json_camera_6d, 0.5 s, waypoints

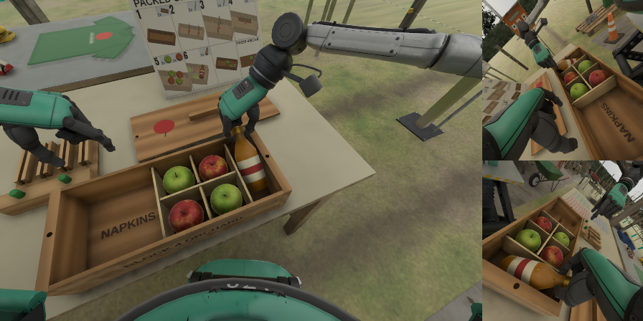R -5 -60 448, 0 55 84, -92 32 -21, 10, tips 15 29 124, 16 63 126, 7 45 63, -10 43 56, -22 42 51. L -290 -13 341, 1 56 83, -92 32 -22, 47, tips 16 -4 125, 15 -90 126, 6 -43 75, -10 -40 66, -22 -39 60. Base. Head 3 49. Camera 453, -1 -55 -83
{"right": {"position": [-0.005, -0.060, 0.448], "rotation": [0.382, 0.772, -0.508, -0.924, 0.321, -0.208], "gripper": 0.010, "thumb": [0.015, 0.029, 0.124], "index": [0.016, 0.063, 0.126], "middle": [0.007, 0.045, 0.063], "ring": [-0.010, 0.043, 0.056], "little": [-0.022, 0.042, 0.051]}, "left": {"position": [-0.290, -0.013, 0.341], "rotation": [0.390, 0.760, -0.521, -0.921, 0.325, -0.215], "gripper": 0.047, "thumb": [0.016, -0.004, 0.125], "index": [0.015, -0.090, 0.126], "middle": [0.006, -0.043, 0.075], "ring": [-0.010, -0.040, 0.066], "little": [-0.022, -0.039, 0.060]}, "base": [0.000, 0.000, 0.000], "head": [0.051, 0.849]}

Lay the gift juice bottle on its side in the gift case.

{"right": {"position": [-0.003, -0.054, 0.449], "rotation": [0.386, 0.775, -0.501, -0.923, 0.325, -0.208], "gripper": 0.000, "thumb": [0.018, 0.049, 0.117], "index": [0.019, 0.041, 0.118], "middle": [0.007, 0.045, 0.063], "ring": [-0.011, 0.043, 0.055], "little": [-0.022, 0.042, 0.051]}, "left": {"position": [-0.290, -0.013, 0.340], "rotation": [0.390, 0.760, -0.521, -0.921, 0.325, -0.215], "gripper": 0.048, "thumb": [0.016, -0.004, 0.125], "index": [0.015, -0.090, 0.126], "middle": [0.006, -0.043, 0.074], "ring": [-0.010, -0.040, 0.066], "little": [-0.021, -0.039, 0.060]}, "base": [0.000, 0.000, 0.000], "head": [0.051, 0.849]}
